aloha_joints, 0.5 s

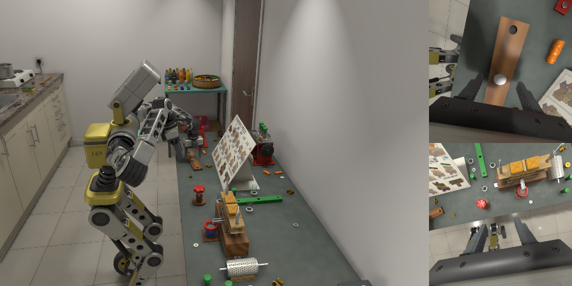R joints 135 71 -84 128 -62 109 -118, 296 -269 333, 29 0 -96, 0 -100 0, 57. L joints 86 59 -98 113 -96 80 -26, 399 245 36, 0 0 -100, 99 16 0, 72. Torso joints 357. Base. Camera 243 -1391 911, 15 89 -43, 99 -16 2
[1.497, 1.026, -1.707, 1.974, -1.681, 1.402, -0.449, 0.66, 2.361, 1.248, -1.474, 2.236, -1.081, 1.904, -2.064, 0.52, 0.357, 0.000, 0.000, 0.000]

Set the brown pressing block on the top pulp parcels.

[1.454, 1.015, -1.724, 1.956, -1.722, 1.359, -0.448, 0.66, 2.361, 1.248, -1.474, 2.236, -1.081, 1.904, -2.063, 0.52, 0.357, 0.000, 0.000, 0.000]
